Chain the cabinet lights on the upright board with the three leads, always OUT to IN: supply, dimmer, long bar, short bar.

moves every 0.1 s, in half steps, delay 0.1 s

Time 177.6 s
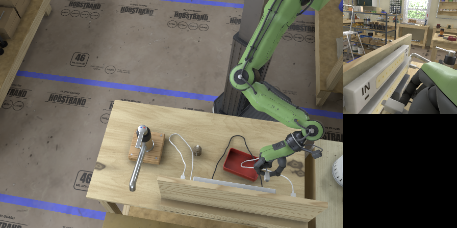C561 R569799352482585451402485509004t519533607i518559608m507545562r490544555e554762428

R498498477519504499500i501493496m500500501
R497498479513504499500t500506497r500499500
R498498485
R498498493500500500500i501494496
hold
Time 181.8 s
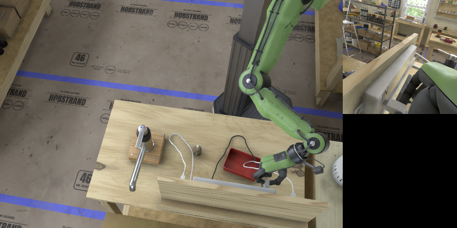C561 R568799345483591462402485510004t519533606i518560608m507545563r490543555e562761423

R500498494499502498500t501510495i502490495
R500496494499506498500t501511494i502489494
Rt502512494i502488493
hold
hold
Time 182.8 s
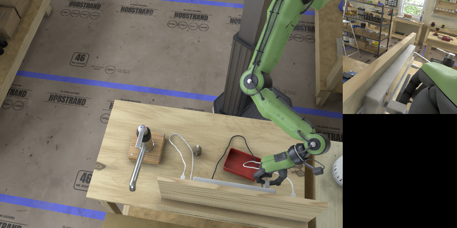C561 R568798344483591462402487512004t518533606i518560608m507545563r490543555e562761422

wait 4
Rt503520489i504482488m500500501r500500501
Rt504528480i506475480
R500500494500502500500t504529480i506474480
R500500494499504498500t505530479i507474479m500500499
R498500493499504498500
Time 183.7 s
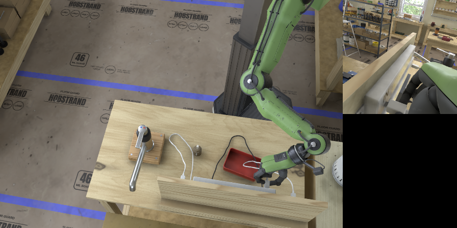C561 R568798344483591462402487512004t518533607i518559608m507545564r490543556e563761422

R499500489499506498500i507473479r500500499
R497500487499508496500
R496500484498512493500
R495500480498512493500
hold
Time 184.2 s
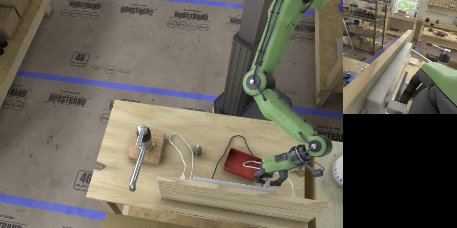C561 R568798344483591462402490519004t517534607i518560608m507545563r490543555e565761420

Rt505529478
hold
hold
hold
R495500488499504498500
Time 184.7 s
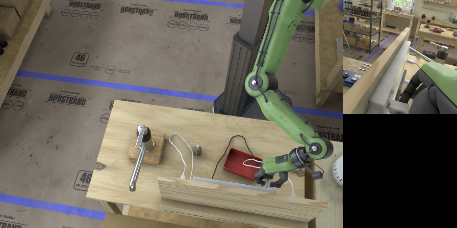C561 R568798343483591462403491522003t517534607i518560608m507545563r490543555e566761420

R493500486499506498500
R492502483
R493502481499504498500
R493502481
R494500484501502498500
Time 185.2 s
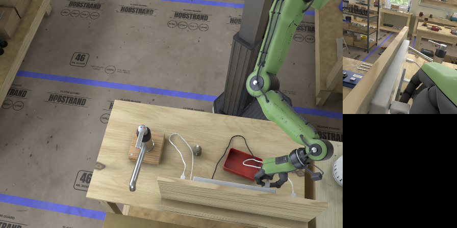C561 R568798342483591462404493526003t514535606i518560609m507545563r490543555e568760419

R494498484t508526480i507471476
hold
hold
R494500484499504498500
R494502482497508495500
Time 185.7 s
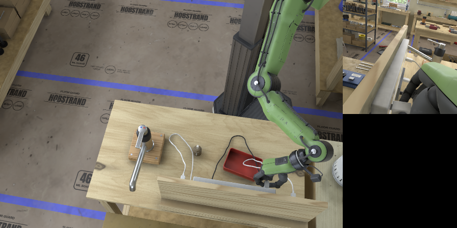C561 R568798342484591463404494527002t513536606i518561609m507545563r490543555e568760418

R495502480497508495500
R493500480499506496500
R494500478499504496500
R493500480
R492498483499502498500
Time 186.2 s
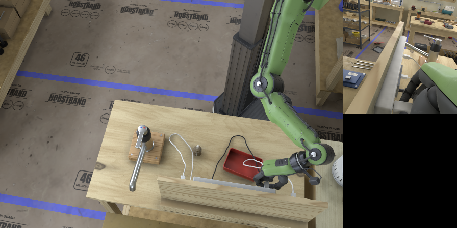C561 R568799340484591463406497533001t512537605i518561609m507545563r490543555e571760417

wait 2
R492498483
hold
R493498481
R491498481
hold
R491498479
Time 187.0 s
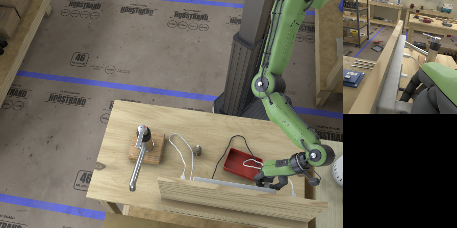C561 R568799340484591462406498534001t512537605i518561609m507545563r490543555e572759416

R491498479499500498500
hold
hold
R489498480503486503500
R488498482506472508500t508520488i506476484
R489498487506468510500t503507497i502491496
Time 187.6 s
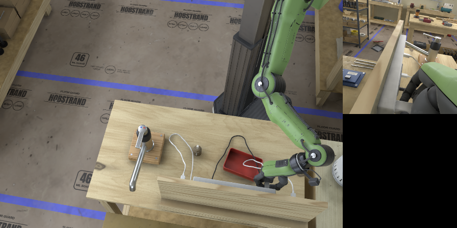C561 R568799340485591463405497532001t511537605i518561609m507545563r490543555e571759417

R491498494504474509500t499500500i500501500
R493498494504484507500t499499500i500502500
Rt500498500i500504500
Rt500497499i499504499
Rt503491501i499507499m500499505r500498505
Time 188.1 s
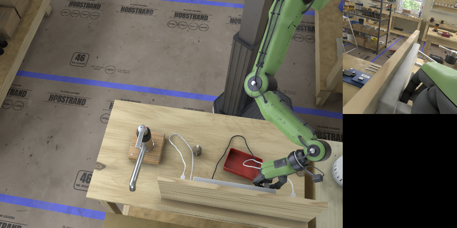C561 R568798339485592463402490514005t510534606i518563609m507545563r490543555e566760419

R498500501t506490501i499507498m500499506r500499505
R501498502t507492500i500503499m500500506r500499505
R505488512497498503500t504498500i500499500m499500506r500499506
R508476525494496507500t500496500i499504500m499500505
R508470539487492511500t498489505i498513506m500499504r500499504
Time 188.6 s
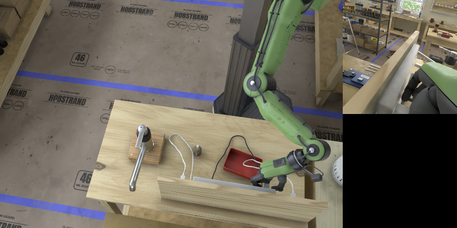C561 R567797340484591462402489514019t517523606i517570607m507544570r490541562e565760420

R506472547480488513500t498488506
R505478553476484512500t499492505m500500501
R504480555475482510500
R511482561476482506500
R516486571478480505500
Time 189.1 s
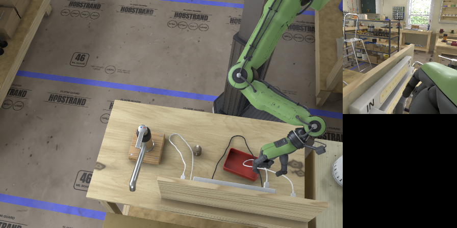C561 R569790352481581444402481505036t515511612i515582613m506543574r490540566e549757427

R522490580482476499500
R525492583486476496500
R523496570493480496500
R516500548497486495500
R508502523
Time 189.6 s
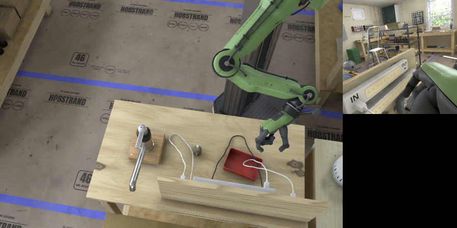C561 R574787371494571430402481489036t515511612i515582613m506544574r490540566e535746433

hold
hold
hold
R502498501
hold
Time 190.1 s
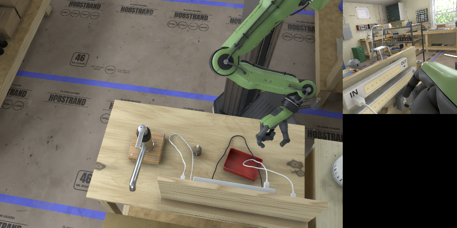C561 R575787374497571430403482486036t515511612i515582613m506544574r490540566e534744433

hold
R500500500
hold
hold
hold
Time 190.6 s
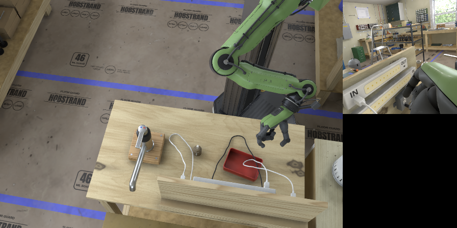C561 R575787374497571430403482486036t515511612i515582613m506544574r490540566e534744433

hold
hold
hold
